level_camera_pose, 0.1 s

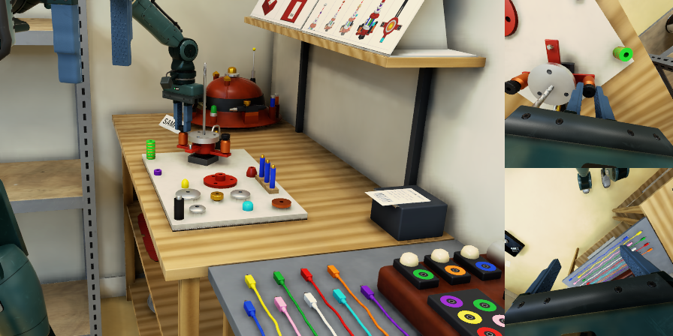R -159 97 615, 0 100 0, 20 0 98, 110. L -173 408 1536, 0 100 0, -80 0 60, 21. Base. Camera 1273, 1 32 95, 100 -4 0
R460524404500600500520500598110 L457602634500600500420500560021 B500500500

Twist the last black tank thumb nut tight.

L457602634500600500457500590014
